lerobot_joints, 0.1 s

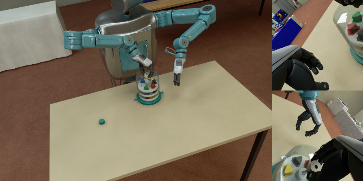R joints 131 29 -110 132 66 -56 81, 413 -24 177, 1 1 -100, 83 56 1, 21, tips 15 26 124, 24 62 125, 6 62 125. L joints 116 49 -114 125 60 -50 57, 484 135 111, 0 0 -100, -85 53 0, 29, tips 15 -24 124, 24 -69 125, 7 -69 125. Torso joints 235. Base. Camera 1399 -414 941, -74 23 -64, 38 92 -10
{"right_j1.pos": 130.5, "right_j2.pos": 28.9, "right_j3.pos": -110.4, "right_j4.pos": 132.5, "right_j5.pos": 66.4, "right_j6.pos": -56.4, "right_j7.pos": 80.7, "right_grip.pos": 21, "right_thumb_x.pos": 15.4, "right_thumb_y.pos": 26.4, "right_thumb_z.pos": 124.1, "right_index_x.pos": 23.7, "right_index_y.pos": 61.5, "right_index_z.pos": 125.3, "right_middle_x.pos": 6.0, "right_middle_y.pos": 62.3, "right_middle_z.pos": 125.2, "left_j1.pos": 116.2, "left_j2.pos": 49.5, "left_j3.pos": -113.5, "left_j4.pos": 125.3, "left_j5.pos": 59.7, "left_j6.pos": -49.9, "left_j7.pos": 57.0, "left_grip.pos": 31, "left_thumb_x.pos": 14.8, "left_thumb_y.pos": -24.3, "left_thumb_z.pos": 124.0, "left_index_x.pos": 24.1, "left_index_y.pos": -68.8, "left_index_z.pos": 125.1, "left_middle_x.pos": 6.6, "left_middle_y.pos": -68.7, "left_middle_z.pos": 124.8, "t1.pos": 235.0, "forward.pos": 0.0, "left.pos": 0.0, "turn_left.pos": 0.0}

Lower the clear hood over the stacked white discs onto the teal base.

{"right_j1.pos": 130.5, "right_j2.pos": 28.2, "right_j3.pos": -110.5, "right_j4.pos": 132.2, "right_j5.pos": 66.3, "right_j6.pos": -56.9, "right_j7.pos": 80.9, "right_grip.pos": 6, "right_thumb_x.pos": 17.5, "right_thumb_y.pos": 51.0, "right_thumb_z.pos": 116.1, "right_index_x.pos": 21.7, "right_index_y.pos": 49.6, "right_index_z.pos": 121.3, "right_middle_x.pos": 5.5, "right_middle_y.pos": 50.2, "right_middle_z.pos": 120.0, "left_j1.pos": 116.2, "left_j2.pos": 49.5, "left_j3.pos": -113.5, "left_j4.pos": 125.3, "left_j5.pos": 59.7, "left_j6.pos": -49.9, "left_j7.pos": 57.0, "left_grip.pos": 31, "left_thumb_x.pos": 15.1, "left_thumb_y.pos": -24.8, "left_thumb_z.pos": 124.1, "left_index_x.pos": 24.1, "left_index_y.pos": -68.8, "left_index_z.pos": 125.1, "left_middle_x.pos": 6.5, "left_middle_y.pos": -68.8, "left_middle_z.pos": 124.7, "t1.pos": 235.1, "forward.pos": 0.0, "left.pos": 0.1, "turn_left.pos": 0.0}
